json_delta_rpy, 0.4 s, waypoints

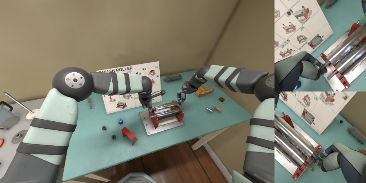R 526 -287 965, -53 6 -85, 83 23 -50, 0, tips 12 34 103, 14 41 104, 5 38 53, -8 36 47. L 475 -86 965, -42 -31 -86, -84 -22 49, 0, tips 15 -33 103, 15 -42 105, 5 -38 53, -8 -36 47. Base. Camera 137 -4 1480, 70 -1 -72, -2 -100 0

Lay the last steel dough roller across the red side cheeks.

{"right": {"position": {"x": -1.2, "y": 0.0, "z": -8.3}, "thumb": {"thumb_x": 2.8, "thumb_y": 12.8, "thumb_z": -4.9}, "index": {"index_x": 2.5, "index_y": -13.6, "index_z": -6.5}, "middle": {"middle_x": 0.0, "middle_y": 0.0, "middle_z": -0.1}, "ring": {"ring_x": 0.0, "ring_y": -0.4, "ring_z": 0.4}}, "left": {"position": {"x": -2.8, "y": -0.1, "z": -8.4}, "rotation": {"roll": 0.0, "pitch": 0.1, "yaw": 0.5}, "thumb": {"thumb_x": 3.4, "thumb_y": -15.4, "thumb_z": -6.6}, "index": {"index_x": 1.2, "index_y": 15.3, "index_z": -6.8}, "middle": {"middle_x": 0.0, "middle_y": 0.0, "middle_z": -0.1}, "ring": {"ring_x": 0.0, "ring_y": 0.4, "ring_z": 0.3}}, "base": {"forward": 0.2, "left": -0.2, "turn_left": 0.0}}
